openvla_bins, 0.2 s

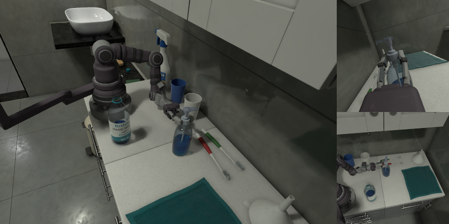R 49 22 618, 42 38 -82, -90 22 -36, 27. Camera 542, 7 -77 -63

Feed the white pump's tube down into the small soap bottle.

128 129 129 128 128 128 40
